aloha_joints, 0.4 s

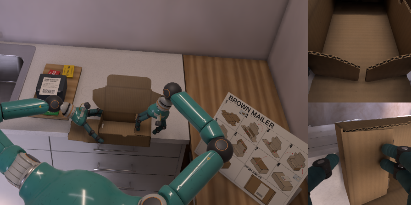R joints 121 58 -73 89 118 -84 -49, 518 -58 981, -12 32 -94, -30 89 34, 57, tips 0 -37 145, 12 37 147, -12 36 147. L joints 63 87 -38 121 -55 34 -135, 487 128 939, 26 -84 -48, -96 -28 -1, 126, tips 0 79 143, 12 -75 145, -12 -70 147. Torso joints 383. Base. Camera -598 -361 2246, 70 18 -69, 33 -94 9
[1.108, 1.525, -0.655, 2.105, -0.952, 0.597, -2.356, 1.00, 0.000, 0.079, 0.143, 0.012, -0.075, 0.145, -0.012, -0.070, 0.147, 2.108, 1.006, -1.282, 1.552, 2.056, -1.471, -0.861, 0.45, 0.000, -0.037, 0.145, 0.012, 0.037, 0.147, -0.012, 0.036, 0.147, 0.383, 0.000, 0.000, 0.000]

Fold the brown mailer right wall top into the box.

[1.110, 1.521, -0.662, 2.103, -0.955, 0.599, -2.347, 0.95, 0.000, 0.068, 0.147, 0.012, -0.073, 0.146, -0.012, -0.053, 0.151, 2.105, 1.005, -1.289, 1.570, 2.034, -1.458, -0.841, 0.37, 0.000, -0.032, 0.145, 0.012, 0.032, 0.147, -0.012, 0.031, 0.146, 0.383, 0.000, 0.000, 0.000]
